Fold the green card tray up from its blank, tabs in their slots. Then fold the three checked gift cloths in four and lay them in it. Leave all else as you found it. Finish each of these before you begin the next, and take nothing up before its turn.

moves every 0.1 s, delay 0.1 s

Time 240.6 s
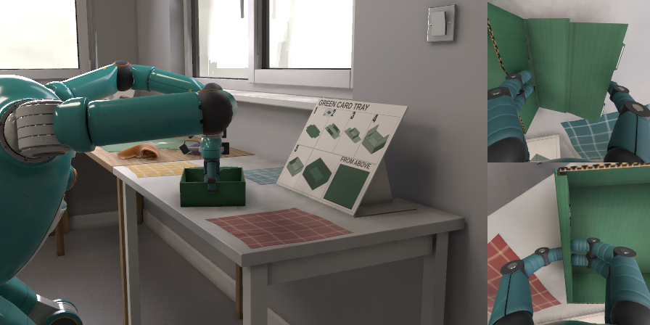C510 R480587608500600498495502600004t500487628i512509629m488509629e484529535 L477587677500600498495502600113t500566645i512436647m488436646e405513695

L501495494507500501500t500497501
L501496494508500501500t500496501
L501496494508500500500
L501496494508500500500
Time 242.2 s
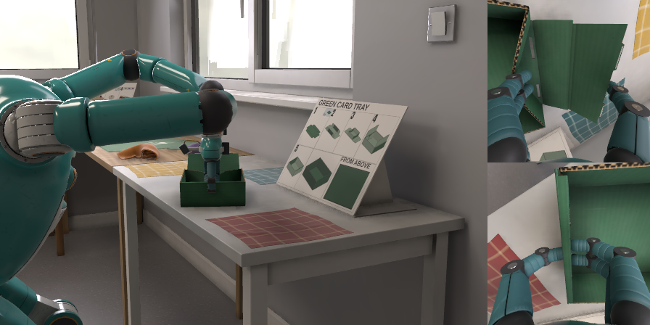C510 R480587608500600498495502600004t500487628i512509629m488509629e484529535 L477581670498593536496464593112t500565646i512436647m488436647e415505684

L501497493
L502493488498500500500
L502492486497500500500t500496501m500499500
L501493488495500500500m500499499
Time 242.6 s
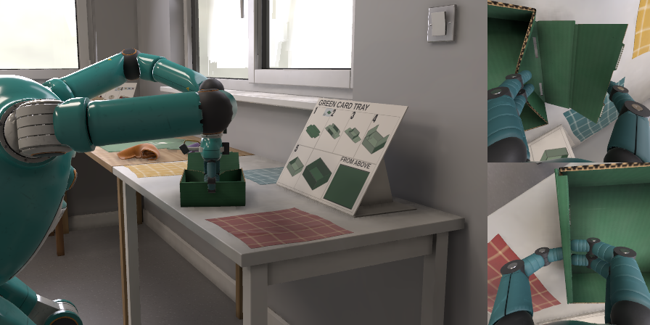C510 R480587608500600498495502600004t500487628i512509629m488509629e484529535 L477579668498594535496465593112t500565645i512436647m488437647e415504683

L501493489493501500500
L501494491492501500500t500495501
L501494492491500500500
L501495493490500500500
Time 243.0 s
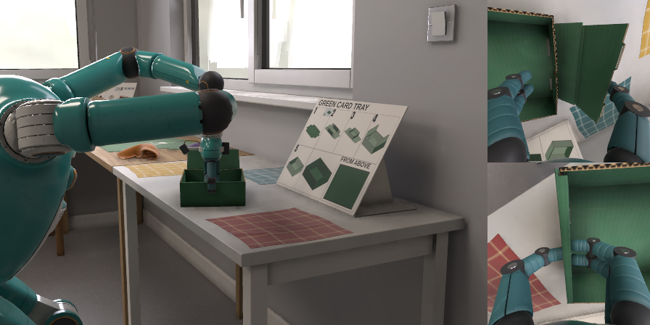C510 R480587608500600498495502600004t500487628i512509629m488509629e484529535 L477575664499596528496472596113t500566645i512436647m488436647e414504684

L501495494489500499500
L501496494489500499500
L501495494489500500500
L501494495490500500500
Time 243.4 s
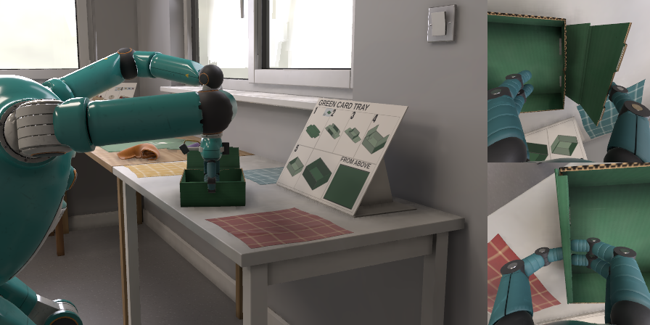C510 R480587608500600498495502600004t500487628i512509629m488509629e484529535 L478573661500599513496487599111t500564646i512436647m488436647e411504687

L501494495490500500500
L501494495490500500500t500499500
L501494494490500499500
Rt500514493i500488494 L501494495490500499500
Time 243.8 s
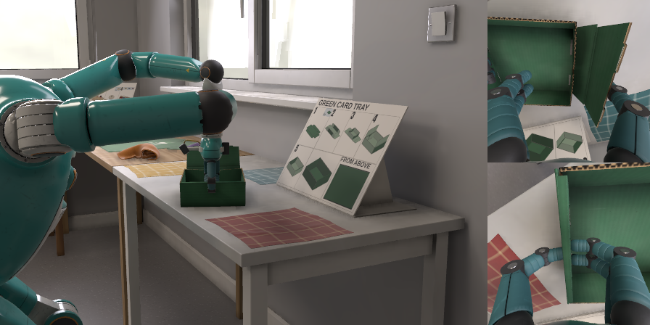C510 R480587608500600498495502600004t500487628i512509629m488509629e484529535 L478570658500600498495502600110t500563646i512436647m488436647e409506689

L501495495491500500500t500500501e495500503
L501495496492500500500
L501495496492500500500
Rt500515491 L501496497492500500500t500499500
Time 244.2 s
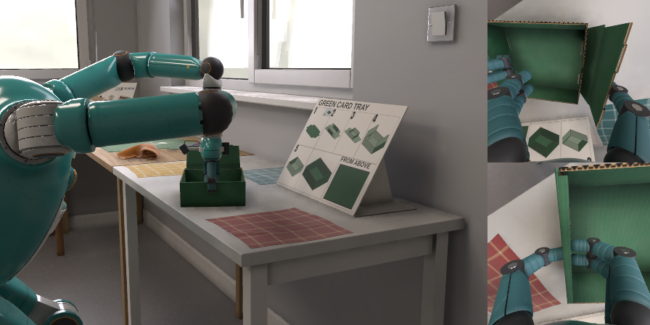C510 R480587608500600499495501600004t500487628i512509629m488509629e484530535 L478567655501599485495515599112t500565646i512436647m488436647e407506691

L501497497493500500500
L501497498495500500500
L501499499497500500500
hold
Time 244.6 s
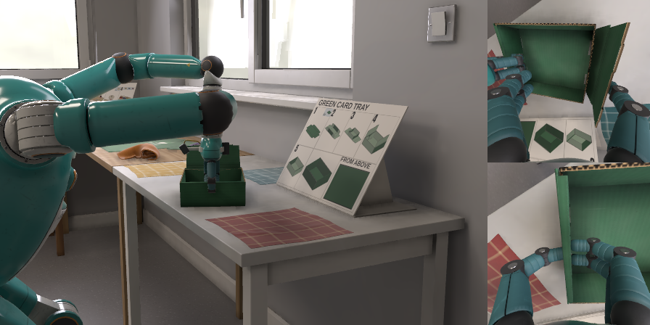C510 R480587608500600498495502600004t500488628i512509629m488509629e484530535 L478565654501597475495525597112t500565646i512436647m488436647e406508692

hold
Lt500498500
L500500500t500499500i500504500m500504500
L500500499499500500500i500511500m500512500
L500500499497500499500i500511500m500512500
L500500500496500500500t500499500i500511500m500512500
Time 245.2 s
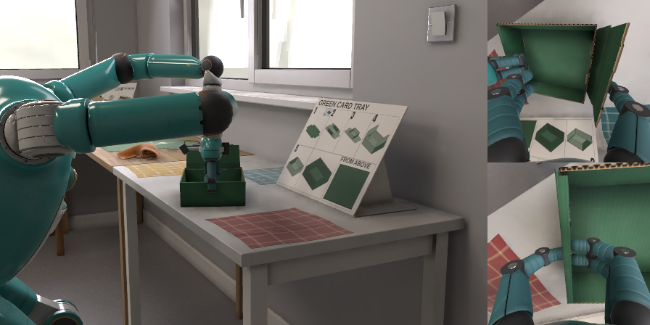C510 R480587608500600499495501600004t500488628i512509629m488509629e484530535 L478565654501596474495526596109t500565645i512440647m488440647e406508693

L500500500496500500500i500511500m500512499
L501500499497500500500t500499500i500511496m500512495
L500500499497500500500i500511492m500513490
L500500499496500500500i500513486m500514485
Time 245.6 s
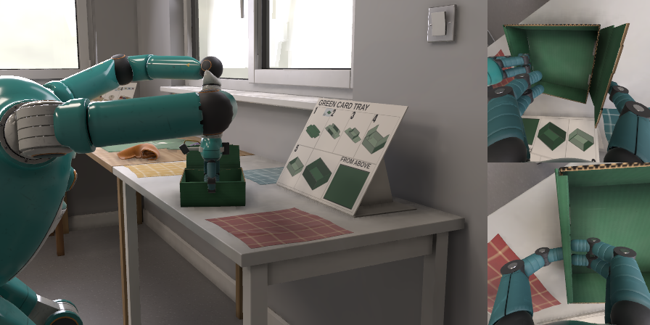C510 R480587608500600499495501600004t500488628i512509629m488509629e484530535 L478565653502595469496531595094t500566645i512454646m488455645e405509694

L501501500496500500500i500512487m500511488
L501501500496500500500i500511491m500510493
L501501499496501500500i500510496m500510498
L501501499497500500500i500510499m500510500
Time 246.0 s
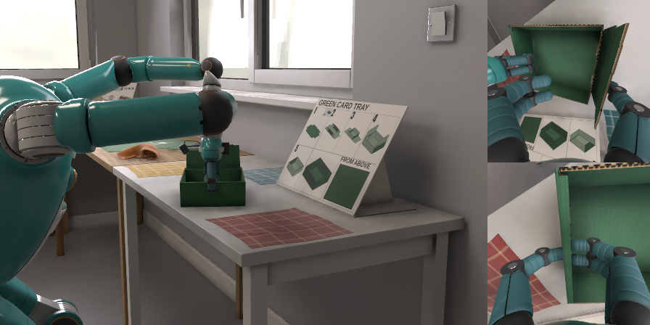C510 R480587608500600499495501600004t500488628i512509629m488509629e484530535 L478565653502593464496536593079t500567645i512470632m488471631e405510695

L501502499497500500500i500505500m500505500
L501503499496500500500i500505500m500504500
L501504499496500500500t500489501i500500499m500501499
L501504498496500500500t500479502i500504498m500504498
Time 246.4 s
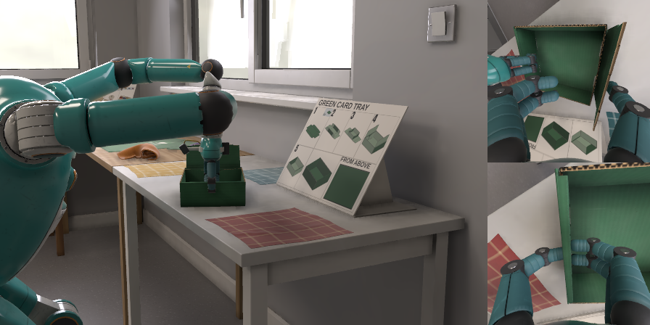C510 R480587608500600499495501600004t500488628i512509629m488509629e484530535 L478565652502591459496541591071t500566645i512478631m488479631e404512695

L501505498496500500500t500470501i500508496m500508496
L501505498496500500500t500479500i500506497m500506497
L500505498497500499500t500493500i500502500m500502500
L500505498497500499500t500505500i500496502m500497502
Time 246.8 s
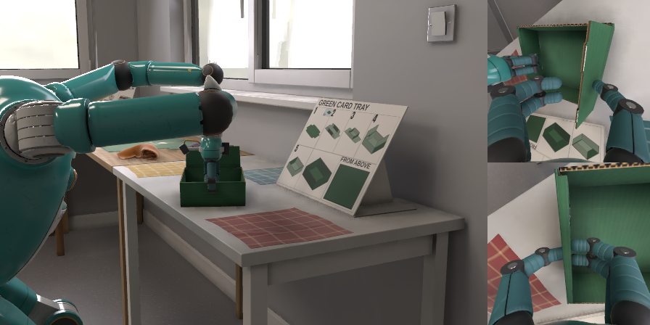C510 R480587608500600498495502600004t500487628i512509629m488509629e484530535 L478567652502589454496546589042t500543646i512484628m488485628e404513696

L501505497496500500500t500509500i500494502m500495502
L501506497496500501500
L501507497496500500500
L501506497496501500500i500499500
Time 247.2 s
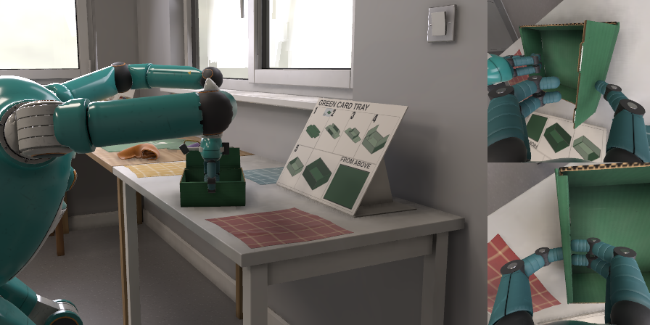C510 R480587608500600499495501600004t500488628i512509629m488509629e484530535 L478568651503587451496550587054t500551646i512480629m488482629e404515697

L500506497496501500500
L501507497495500500500
L501507497495500500500
R501501500500500500500 L501500500501500500500
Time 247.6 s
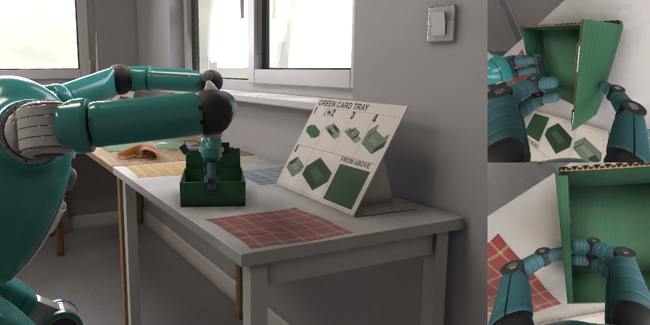C510 R480587608500600499495502600004t500488628i512509629m488509629e484530535 L478569651503585447496553584058t500555645i512479629m488481629e403517698

hold
hold
hold
hold
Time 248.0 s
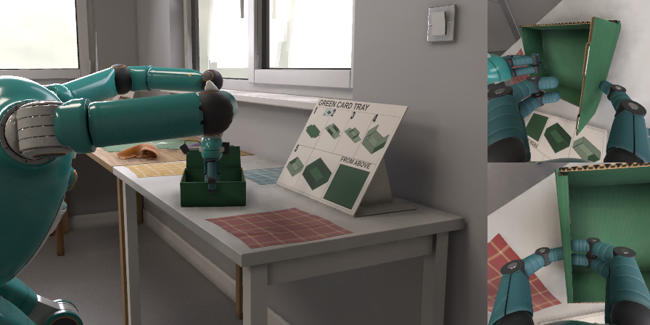C510 R480587608500600499495501600004t500488628i512509629m488509629e484530535 L478569651503585448496552585059t500556646i512479629m488481629e403516698

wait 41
Rt500514492
L500500499
L500497502
L499493506498501500500
L499490511497501501500
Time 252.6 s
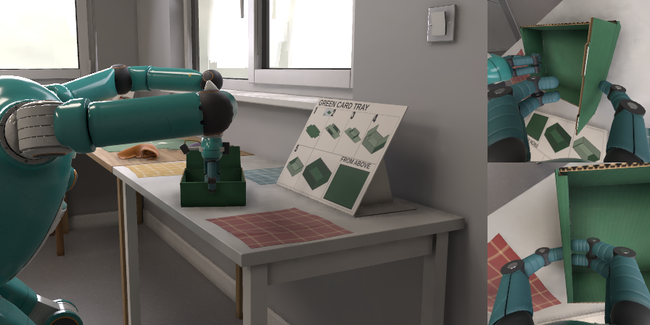C510 R480587608500600499495501600004t500488629i512509629m488509629e484530535 L478569651503585448496552585058t500555646i512479629m488481629e403516698

L499490515497500501500
L499491517497500500500
L499493519496500500500
L499495522495500500500
